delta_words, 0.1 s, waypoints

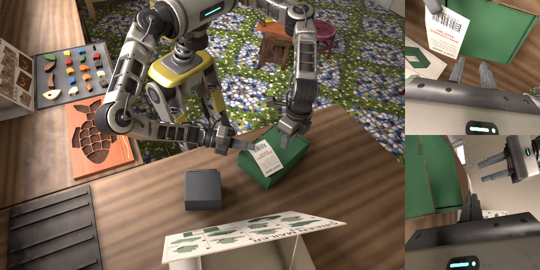R 166 729 557, 97 7 -23, 4 -99 -10, 0. L 282 693 553, 2 100 -4, 74 1 67, 33. Base. Camera 867, 0 77 64, 100 0 0

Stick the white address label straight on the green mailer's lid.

R right 33 down 5 away 51 tipnear 1 ccw 11 close 1 L down 1 tipaway 0 B500500500
